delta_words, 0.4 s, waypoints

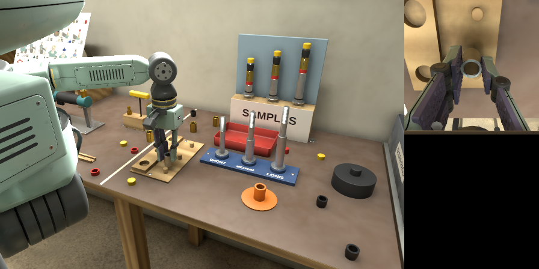R -100 425 689, 0 100 -1, 90 0 -43, 22. Base. Camera 1236, 0 47 88, 100 1 0

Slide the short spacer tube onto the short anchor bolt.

R right 38 up 74 away 12 close 22
